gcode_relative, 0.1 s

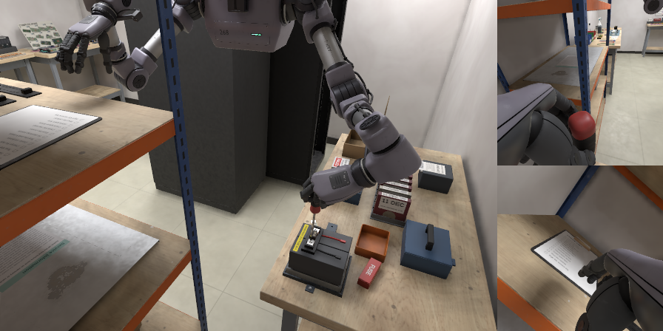R 536 -224 543, 26 -1 -97, 97 5 26, 96, tips 15 -12 123, 26 105 124, 5 106 125, -16 106 122, -40 102 103. L 490 389 282, -42 -27 -86, -53 85 -1, 25, tips 15 -26 124, 22 -66 125, 5 -65 125, -12 -43 56, -28 -40 51. Base. Camera 1144 476 755, -79 -33 -52, -39 92 0

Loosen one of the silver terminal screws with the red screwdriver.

T2 G91 G1 X0.2 Y-0.1 Z-3.2 A0.0 B0.0 C0.0 S9.5
